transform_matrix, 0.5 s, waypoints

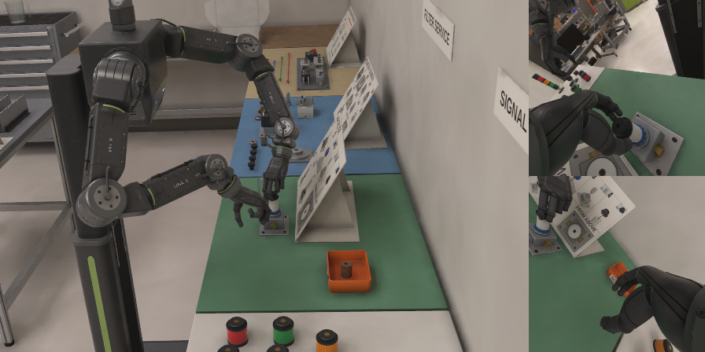R 370 -205 181, 0 0 -100, 96 26 0, 44, tips 13 11 104, 20 68 105, 5 68 105, -9 34 56, -18 33 50. L 420 84 115, 0 2 -100, 39 92 2, 38, tips 13 -14 104, 20 -65 105, 6 -65 105, -8 -34 55, -18 -33 50. Base. Camera 482 -1682 1002, -4 90 -42, 100 3 -5
right matrix: -0.263 0.965 0.004 0.370 0.965 0.263 0.000 -0.205 -0.001 0.004 -1.000 0.181; gripper: 0.044; thumb: 0.013 0.011 0.104; index: 0.020 0.068 0.105; middle: 0.005 0.068 0.105; ring: -0.009 0.034 0.056; little: -0.018 0.033 0.050
left matrix: -0.921 0.391 0.000 0.420 0.391 0.920 0.017 0.084 0.006 0.016 -1.000 0.115; gripper: 0.038; thumb: 0.013 -0.014 0.104; index: 0.020 -0.065 0.105; middle: 0.006 -0.065 0.105; ring: -0.008 -0.034 0.055; little: -0.018 -0.033 0.050
base: 0.000 0.000 0.000

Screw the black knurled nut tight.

right matrix: -0.262 0.965 0.004 0.370 0.965 0.262 0.000 -0.205 -0.001 0.004 -1.000 0.181; thumb: 0.013 0.010 0.104; little: -0.018 0.033 0.049
left matrix: -0.731 -0.682 0.004 0.420 -0.682 0.731 -0.007 0.081 0.002 -0.008 -1.000 0.117; thumb: 0.012 -0.014 0.104; middle: 0.005 -0.064 0.105; little: -0.018 -0.033 0.049
